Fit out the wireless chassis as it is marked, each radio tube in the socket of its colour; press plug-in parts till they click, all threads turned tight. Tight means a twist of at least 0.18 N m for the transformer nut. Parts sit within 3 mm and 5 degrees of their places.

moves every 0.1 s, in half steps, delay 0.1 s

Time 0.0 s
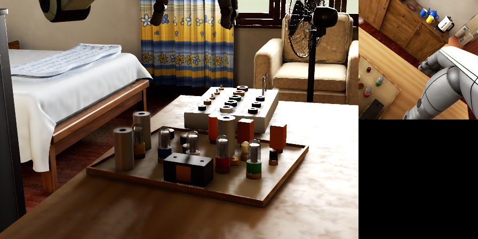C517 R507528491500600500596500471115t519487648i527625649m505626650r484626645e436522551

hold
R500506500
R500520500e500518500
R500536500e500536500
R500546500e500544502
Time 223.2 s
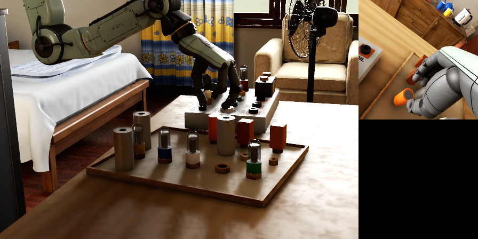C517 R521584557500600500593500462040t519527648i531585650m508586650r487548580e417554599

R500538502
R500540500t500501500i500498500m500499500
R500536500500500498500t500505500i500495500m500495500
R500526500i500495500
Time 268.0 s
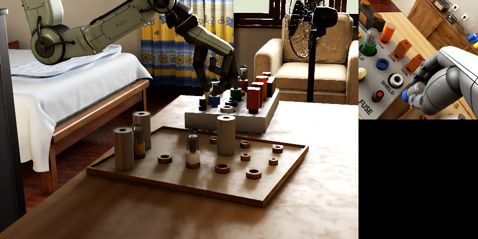C517 R523581585500600500600500504017t519536648i532571650m508572649r487551568e416555602

R529494555502466500500
R530494557502466500500
R529496555500466500500
R528498551500470498500
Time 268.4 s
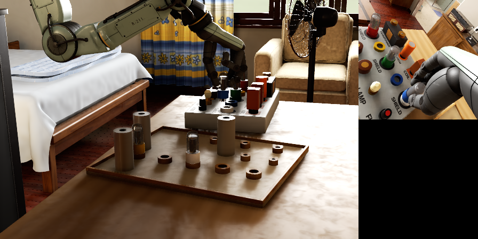C517 R529580598500600500595500531017t519536648i530572650m508572649r487551568e424553602

R525502546502476500500
R517510533502486500500
R510514518
R502510508
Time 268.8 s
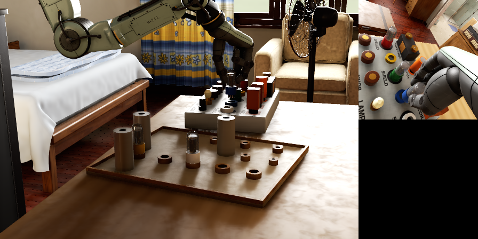C517 R535580608500600500588500547017t519536648i530572650m508572649r487551568e431551602

R500504500
hold
hold
R500502498504500499500
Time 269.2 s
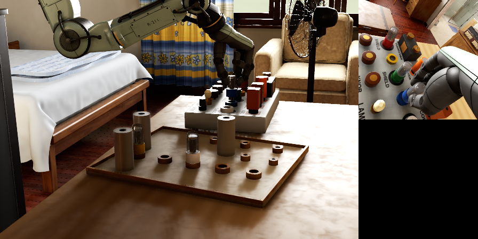C517 R535582609500600501588500547017t519536648i530572650m508572649r487551568e430551603

R498506498506500501500
R498508498
R500508500
R500508500
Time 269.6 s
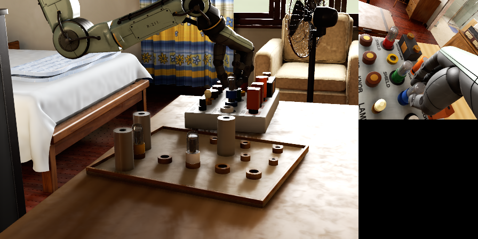C517 R535583609500600503588499547017t519536648i530572650m508572649r487551568e430551602

R500508502t504529490i497481493m499488495
hold
hold
hold
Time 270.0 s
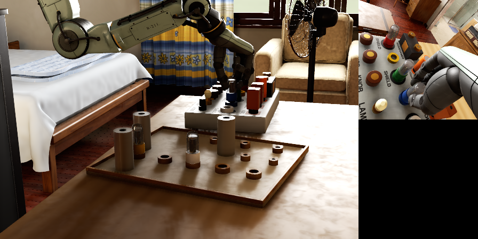C517 R535585609500600503588499547017t519536648i530572650m507571649r487551568e430551602

R500508500t504532488i497480491m500487494
R500518500t504533488
R500522500i497479492
R498530500i497480492
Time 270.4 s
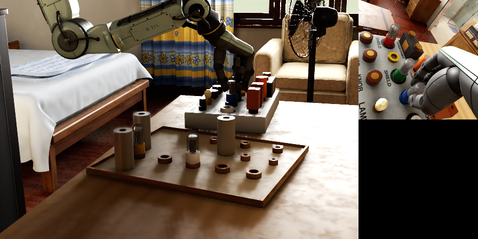C517 R535586609500600503588498547016t519536648i530571650m507571649r487551568e429551602

R500538500t504534487i497482493m500486493
R500544500
R500544498
hold
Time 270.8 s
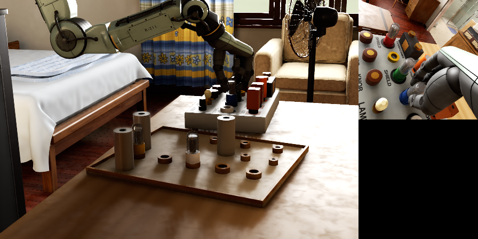C517 R535586609501600503588497547016t519536648i531571650m507571649r487551568e429551602

R500544500
hold
R498542498
R500530498
R500518500
R500506500
R500496500
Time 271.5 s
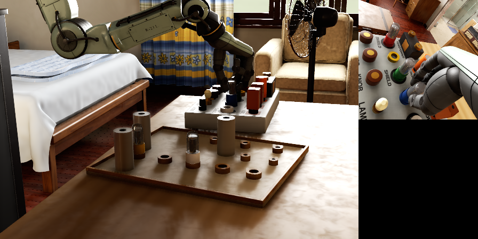C517 R535586609500600503588498547016t519536648i531571650m507571649r487551568e429551602

R500494500
hold
hold
Rt502518495i498491497m500492497
R500498500t500499500i500499500m500499500
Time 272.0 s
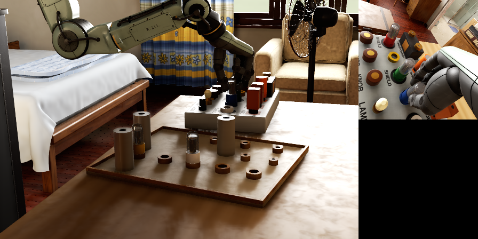C517 R535586609500600503588499547018t519535648i531572650m508572649r487551568e429551602

Ri500501500m500501500
hold
R498502498t500500499i500501499m500501499
hold
R500504500t500496500i500505500m500505500r500500501
R500500500t500493500i499511500m500511500r500498506
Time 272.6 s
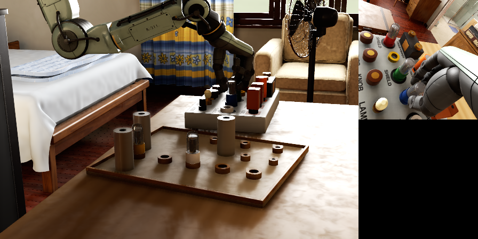C517 R535586609500600503588499547022t519533648i531574650m507574649r487551568e429551602

R500484500t500495501r500499506
R500464500t500498501i500505500m501505501r500499507
R495446495r500499506
R489434486500502500500r500499505
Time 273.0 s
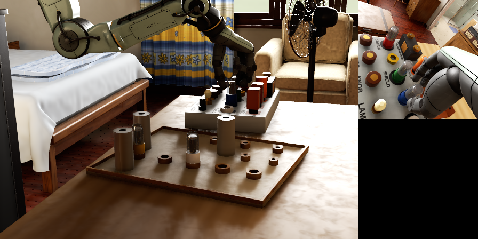C517 R535582609500600503588499547038t519528649i531585650m508584649r487550574e430551602

R473440465500512500500r500499503
R456454443500524502500
R446472433500530502500
R443486430498534502500
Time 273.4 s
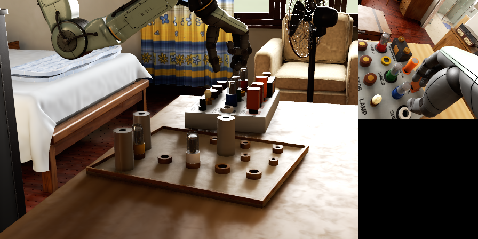C517 R530569601501600503592498539037t519528649i531584650m508584650r487548579e428551601

R443498430498536502500
R446504431498536502500
R445508429498536502500
R443508430498536502500
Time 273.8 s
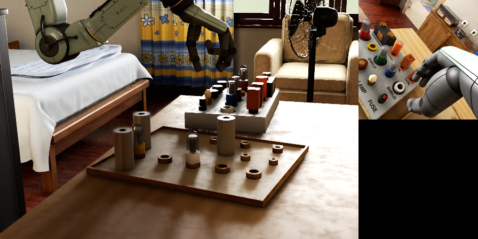C517 R517568586501600503599499513037t519528649i531584650m508584650r487548579e418554601

R443510430498536502500
R443514430498536502500
R443516430498534502500
R445514429496534501500
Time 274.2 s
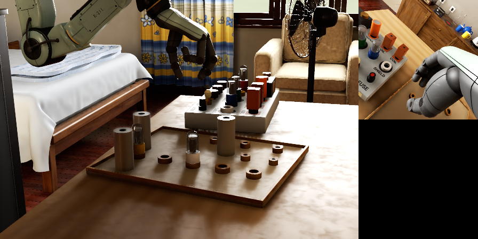C517 R505569571501600503599500486037t519528649i531584650m508584650r487548579e408556602

R445514429496536501500
R444516432498536502500
R443518430498536502500
R445518429496536503500
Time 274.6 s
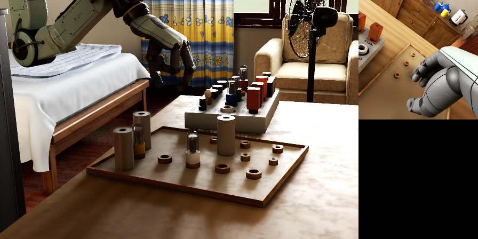C517 R492572555501600502592500460037t519528649i531584650m508584650r487548579e400557605

R448516433496534503500
R451518438498532502500
R457518447498526500500
R467518458498518500500
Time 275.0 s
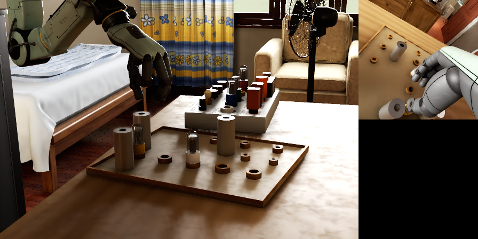C517 R481576541501600501578500438037t519528649i531584650m508584650r487548579e397557607

R478522472
R489522484
R495514495
hold
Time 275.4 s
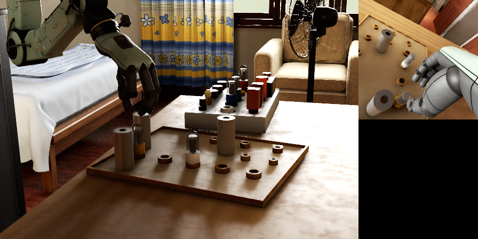C517 R475580534501600501573500432037t519528649i531584650m508584650r487548579e396557609

hold
R500500500
R500502500
R500512500498502500500
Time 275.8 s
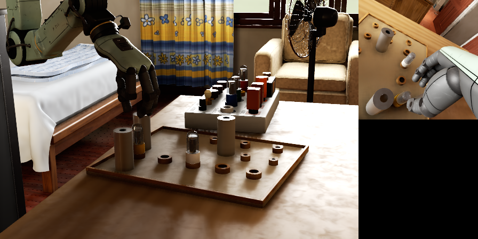C517 R475581534500600500573500432037t519528649i531584650m508584650r487548579e395557609

R500524502
R500534502
R500542500
R500544500
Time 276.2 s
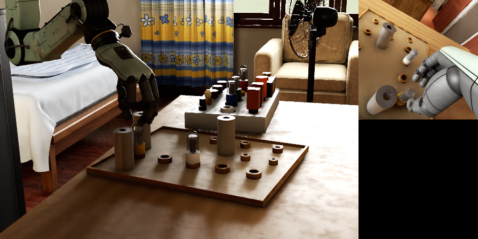C517 R475587534500600500573500431037t519528649i531584650m508584650r487548579e394557611

R500538500500500500500t500503500i500499500m500498500
R500528500t500506500i500495500m500494500
R500522500t500506500
R500512502t500506500i500495500m500494500
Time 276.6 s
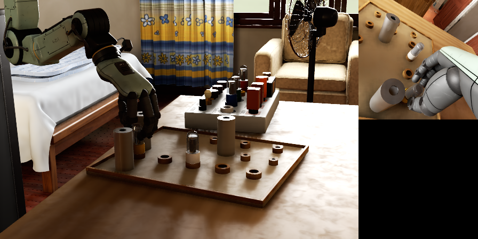C517 R475595534500600500573500431030t519532649i531581650m508580650r487548579e392557612

Rt500505500i500495500m500494500
R500500500t500505500i500495500m500494500
Rt500500499i500495500m500499499
Rt500500499i500498500
